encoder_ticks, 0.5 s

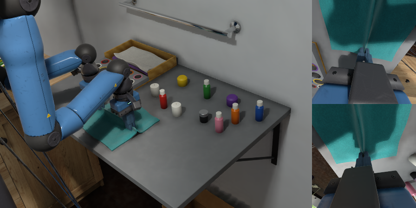R joints -5 -14 115 0 -100 -80, 353 -194 33, 2 0 -100, 100 -9 2, 4. L joints -37 1 100 -1 -100 -58, 376 -6 33, 2 0 -100, -100 9 -2, 4. Torso joints 746. Base. Camera -323 -1035 846, 57 59 -57, 65 -75 -12
1995,1893,3359,2047,906,1138,4,1623,2065,3188,2039,905,1390,4,746,0,0,2048

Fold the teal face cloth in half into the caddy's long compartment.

1985,1882,3478,2035,843,1145,0,1613,2059,3304,2016,832,1390,0,747,0,0,2048
